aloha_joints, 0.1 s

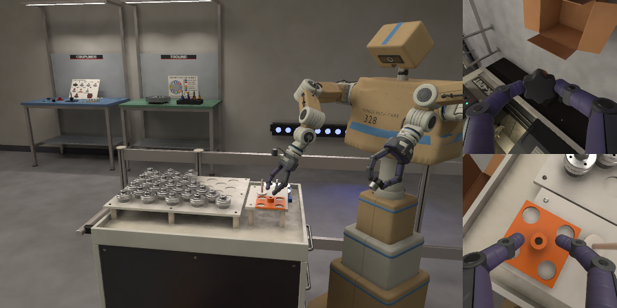R joints 98 -6 -123 61 -60 -10 -95, 579 -112 142, 53 -13 -84, -23 -97 0, 38, tips 0 -27 146, 0 27 147. L joints 118 42 -112 130 -69 -31 149, 475 252 272, 70 -4 -71, -63 43 -65, 33, tips 0 25 145, 0 -25 146. Torso joints 568. Base. Camera 1347 832 623, -51 -82 -27, -85 53 0
[2.051, 0.732, -1.953, 2.267, -1.197, -0.549, 2.593, 0.26, 0.000, 0.025, 0.145, 0.000, -0.025, 0.146, 1.715, -0.109, -2.150, 1.072, -1.039, -0.183, -1.664, 0.30, 0.000, -0.027, 0.146, 0.000, 0.027, 0.147, 0.568, 0.000, 0.000, 0.000]

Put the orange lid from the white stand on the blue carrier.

[2.052, 0.732, -1.953, 2.267, -1.197, -0.549, 2.593, 0.14, 0.000, 0.001, 0.136, 0.000, 0.009, 0.131, 1.711, -0.107, -2.151, 1.071, -1.034, -0.185, -1.666, 0.30, 0.000, -0.027, 0.146, 0.000, 0.028, 0.147, 0.568, 0.000, 0.000, 0.000]
